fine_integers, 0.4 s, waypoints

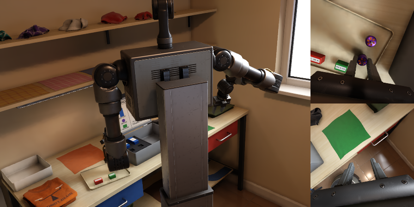R 428 -469 984, 43 0 -90, 0 -100 0, 46. L 342 232 817, 0 0 -100, 36 -93 0, 27. Base. Camera -1118 421 1746, 89 -27 -36, -32 -95 -7
42788,-46894,98412,-30640,67,-6867,4648,34188,23245,81729,-30865,-5691,-10,2667,0,0,0

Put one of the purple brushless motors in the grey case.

42777,-46904,98419,-30638,67,-6870,4648,35365,22290,89568,-30707,-5658,-1308,1879,4,0,2
